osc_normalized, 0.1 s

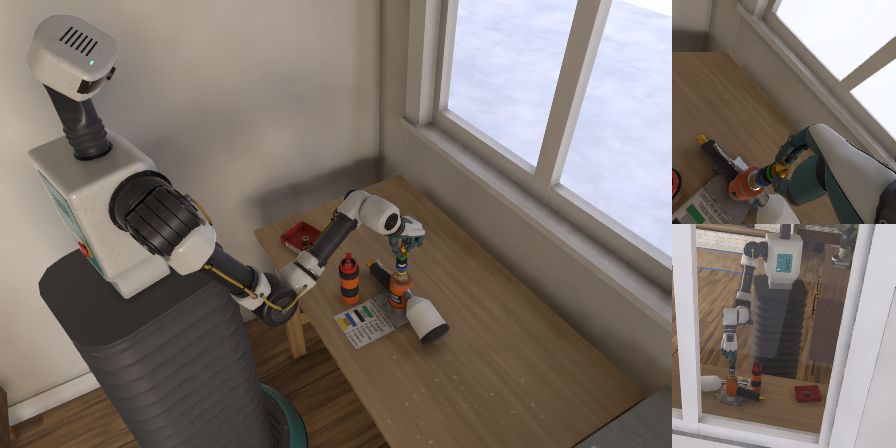R 551 -285 239, 0 1 -100, 100 0 0, 17, tips 14 31 124, 23 62 125, 6 63 125, -10 42 57, -22 42 51. Base. Camera -222 -911 1213, 49 56 -66, 72 -69 -5

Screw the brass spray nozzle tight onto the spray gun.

[0.000, 0.000, 0.000, 0.002, 0.003, -0.305, 0.96, 0.000, 0.000, 0.000, 0.000, 0.000, 0.000, 0.000, 0.000, 0.000, 0.002, 0.011, -0.005, 0.000, 0.000, 0.000, 0.000, 0.000, 0.000]
